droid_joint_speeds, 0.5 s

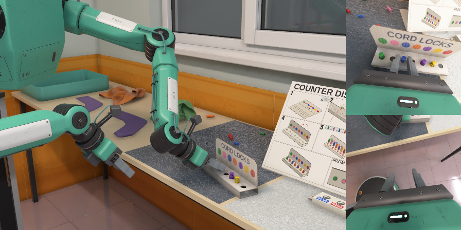R joints 15 59 -46 131 -138 52 12, 444 -190 113, 42 46 -78, 74 -68 0, 49. L joints 75 -2 -125 70 36 -85 -47, 674 31 39, 68 47 -56, 57 -82 0, 21. Torso joints 677. Camera 766 -1111 552, -19 94 -29, 98 19 -2

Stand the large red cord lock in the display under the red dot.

[0.00, 0.00, 0.00, 0.00, 0.00, 0.00, 0.00, 0.55, 0.03, 0.00, 0.02, 0.09, 0.02, -0.08, 0.02, 0.81, 0.000]
